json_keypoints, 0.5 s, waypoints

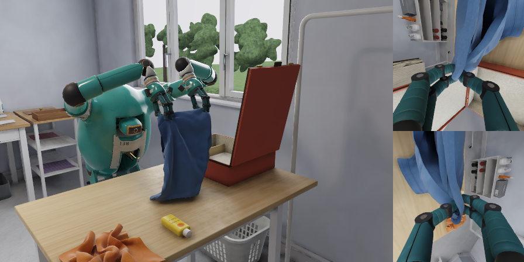R 582 -82 356, 58 0 -82, 82 1 58, 1, tips 0 -8 144, 12 10 147, -12 10 147. L 584 118 360, 59 0 -81, -81 0 -59, 0, tips 0 5 144, 12 -13 144, -12 -8 147. Base. Camera 1625 -822 624, -73 63 -25, 65 76 -1
{"right": {"points": [512.7, -82.1, 454.2, 573.0, -82.0, 349.9, 590.4, -81.7, 362.1], "thumb": [0.0, -8.0, 143.7], "index": [11.5, 10.5, 146.9], "middle": [-11.5, 10.1, 147.4]}, "left": {"points": [513.6, 117.5, 457.1, 576.4, 117.7, 354.3, 592.5, 117.7, 366.1], "thumb": [0.0, 5.1, 144.0], "index": [11.5, -12.7, 144.2], "middle": [-11.5, -7.8, 146.8]}, "base": [0.0, 0.0, 0.000]}

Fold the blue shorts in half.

{"right": {"points": [493.2, -82.4, 515.8, 566.4, -82.3, 420.2, 581.2, -82.0, 433.6], "thumb": [0.0, 15.8, 129.9], "index": [11.5, -11.6, 135.7], "middle": [-11.5, -13.7, 135.2]}, "left": {"points": [493.6, 117.7, 518.2, 567.8, 118.0, 423.4, 582.7, 118.0, 437.3], "thumb": [0.0, -19.2, 128.3], "index": [11.5, 1.2, 137.9], "middle": [-11.5, 15.3, 134.6]}, "base": [0.1, 0.1, 0.000]}
